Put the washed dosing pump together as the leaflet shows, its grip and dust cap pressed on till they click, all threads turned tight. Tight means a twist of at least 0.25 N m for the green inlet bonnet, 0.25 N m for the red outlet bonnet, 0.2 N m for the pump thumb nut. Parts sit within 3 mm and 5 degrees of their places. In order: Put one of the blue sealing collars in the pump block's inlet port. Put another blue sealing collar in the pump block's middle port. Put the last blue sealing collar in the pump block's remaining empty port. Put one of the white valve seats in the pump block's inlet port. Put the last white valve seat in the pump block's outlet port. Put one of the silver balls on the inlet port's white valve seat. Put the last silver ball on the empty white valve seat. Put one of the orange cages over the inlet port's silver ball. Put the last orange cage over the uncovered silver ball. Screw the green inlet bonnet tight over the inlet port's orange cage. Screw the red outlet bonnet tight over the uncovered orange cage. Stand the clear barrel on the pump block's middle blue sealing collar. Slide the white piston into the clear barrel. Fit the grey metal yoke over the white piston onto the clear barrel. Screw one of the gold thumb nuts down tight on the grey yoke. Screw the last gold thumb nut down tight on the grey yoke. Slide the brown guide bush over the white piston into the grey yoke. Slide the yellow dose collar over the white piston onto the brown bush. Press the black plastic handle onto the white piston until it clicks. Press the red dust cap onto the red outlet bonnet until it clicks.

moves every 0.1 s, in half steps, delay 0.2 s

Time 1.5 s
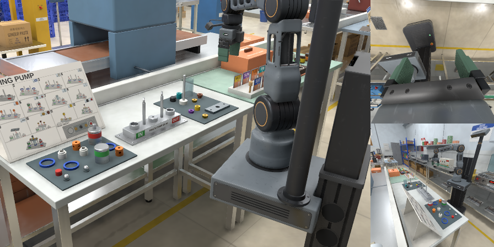C525 R547598609500600500548500588094e573538530

hold
B502500496
B506500486
B512500472
B517499459
R501500502 B522499447
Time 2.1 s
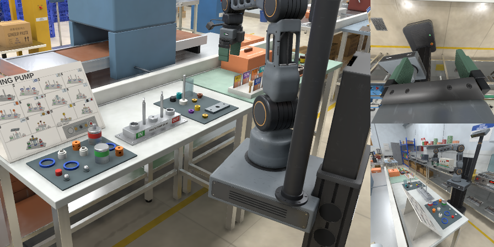C525 R549598612500600500552500586094e572538532

B526498439
B530498432
B531498427
B532498426
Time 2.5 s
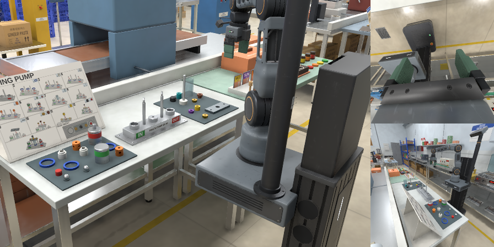C525 R558598624500600500566500575094e566538541

B532498425
R501500502 B531498428
B529498432
B525498442
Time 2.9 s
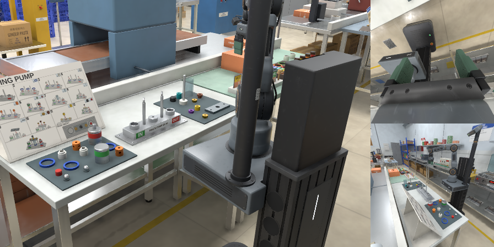C525 R572598636500600500581500558094e562538553

B521499452
R499500498 B516499465
R499500498 B511499477
B505500490
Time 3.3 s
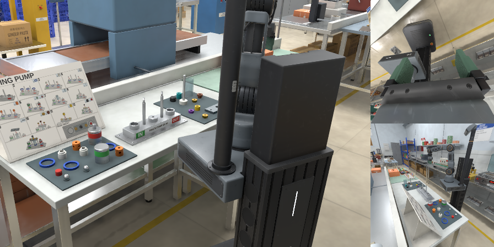C525 R583598643500600500589500545094e560538562

B505500506
R499500498 B511500523
R497500503 B520500540
B528501554
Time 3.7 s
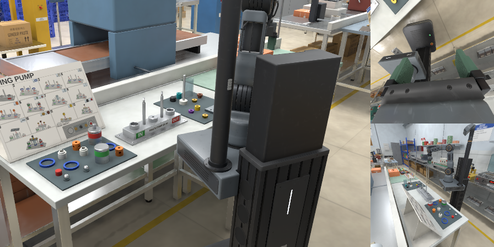C525 R581598645500600500589500546094e558538565

R497500503 B533502565
B535502570
B535502568
B534502565
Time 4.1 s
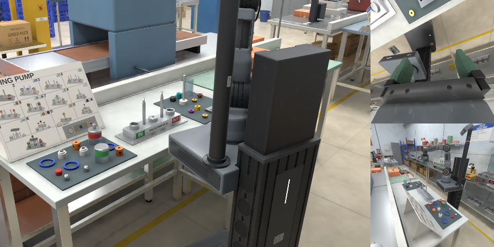C525 R551598660500600500578500563094e547538575

B529502557
B523501544
B515501527
hold
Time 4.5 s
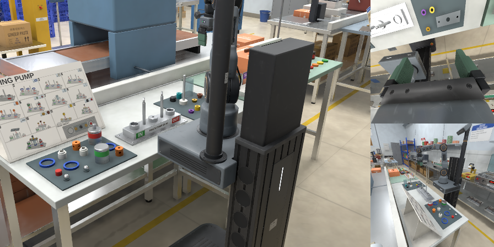C525 R528598666500600500568500574094e535538583

R504500499
hold
hold
hold
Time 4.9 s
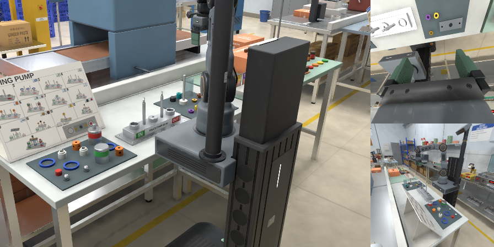C525 R526598667500600500566500575094e534538584

hold
R490500490
R475500476500498500500
R453500453500494500500
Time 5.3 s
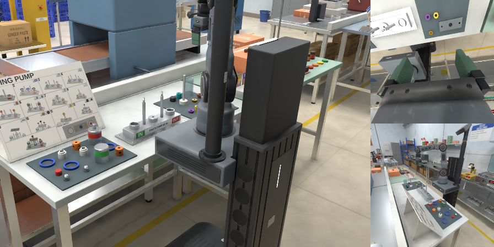C525 R525599666500600500566500575094e534538583

R434500435500490500500
R421500423500486500500
R416500417500482500472
R412502412498480501500
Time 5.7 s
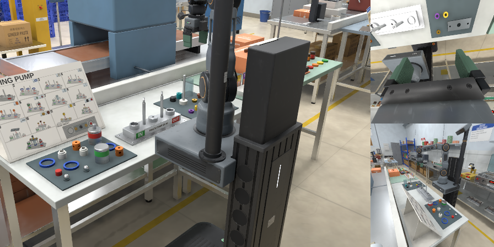C525 R512599654500600501561499579094e535537573

R413510413498478501500
R413530416498476501500
R416552417498474501500
R418570420498474501500
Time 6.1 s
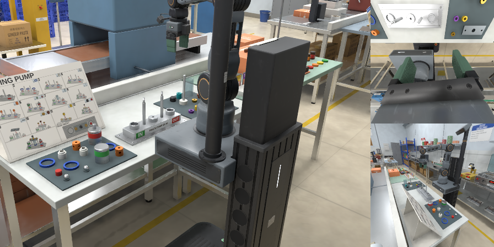C525 R491603633500600501545499589068e541538566

R423580426498476501500
R427584428498476501500
R426584426498476501500
R425586425498478501500
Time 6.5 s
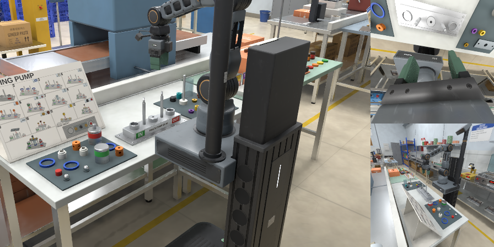C525 R477618619500600501530499595066e540537571

R423588426498480501500
R426586429498482501500
R426588426500484500500
R425586427500486500500
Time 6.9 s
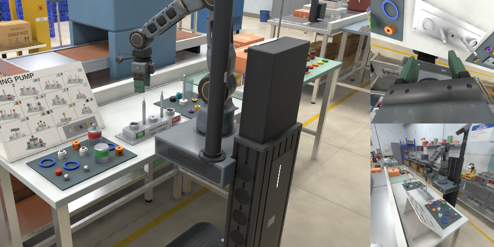C525 R460636603500600500516500599066e525538578

R425588427498486501500
R426586429498490501500
R430588431498492501500
R440592440498494501500
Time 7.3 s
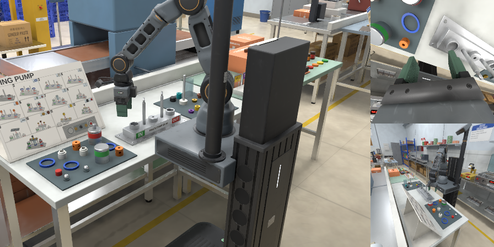C525 R443657585501600500506499600066e503544579

R457588458500496503500
R477566478
R491542492
R497520500
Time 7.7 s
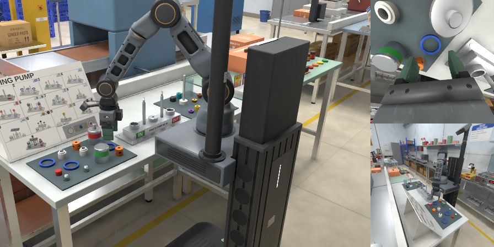C525 R435672577500600501503499600066e486554575

hold
hold
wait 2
R498514501
R494530502
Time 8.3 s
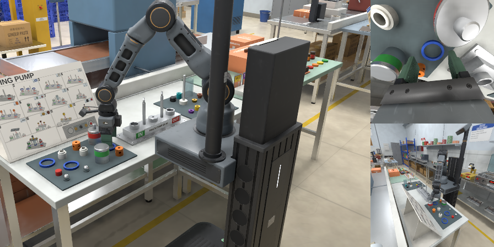C525 R435675577500600500503500600066e484556576

R494536502
R497534503
R498520501
hold
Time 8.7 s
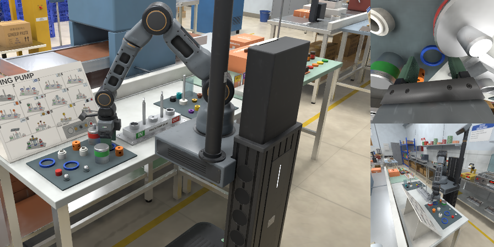C525 R434681578500600500503500600066e479560576

hold
R503500500499500498482
hold
R500500500500500500500
